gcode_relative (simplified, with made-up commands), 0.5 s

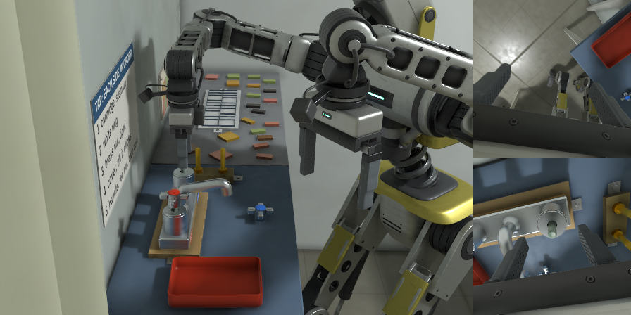R 423 -245 132, 0 0 -100, -58 -82 0, 71. L 477 292 317, 0 0 -100, 0 -100 0, 110. Base. Camera 1023 858 728, -50 -75 -43, -83 56 0

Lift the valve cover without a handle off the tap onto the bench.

T1 G91 G1 X1.3 Y-2.3 Z-51.6
